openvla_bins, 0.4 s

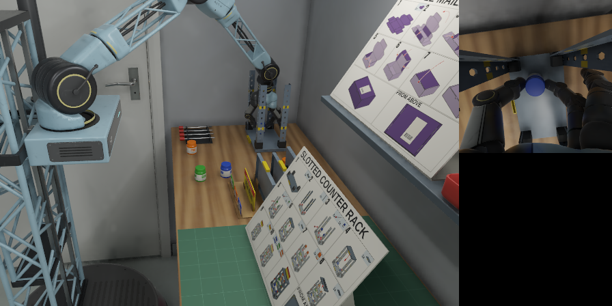R 142 -131 1700, -3 75 67, 100 4 0, 34, tips 0 -30 176, 30 95 176, 0 27 178, -30 94 177. Base. Camera 1509, 3 -89 -45

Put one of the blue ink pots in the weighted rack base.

129 130 129 127 128 128 57 128 116 131 128 128 128 128 145 134 128 128 128 128 128 128
